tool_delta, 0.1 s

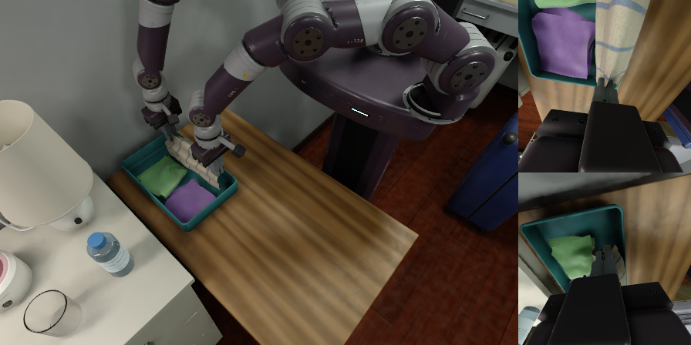R -283 686 660, 0 100 1, 68 -1 73, 4. L -131 686 525, 1 100 1, 68 -1 74, 3. Base. Camera 790, -2 80 60, 100 2 0

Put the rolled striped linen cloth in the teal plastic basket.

R500501507500499500499 L499500507500500501499 B500500500
